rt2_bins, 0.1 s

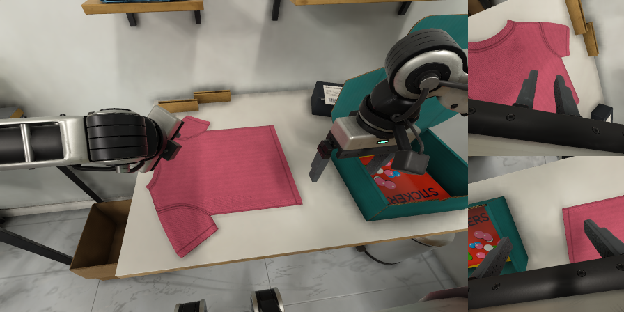R 312 -255 928, 0 0 -100, 0 100 0, 110. L 453 88 919, 68 -9 -73, 52 -64 57, 26. Base. Head -8 50. Camera 116 -11 1246, 64 -9 -77, -14 -99 0

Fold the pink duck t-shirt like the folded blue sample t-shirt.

0 128 130 127 128 128 128 7 124 128 128 129 131 127 187 128 128 128 128 128
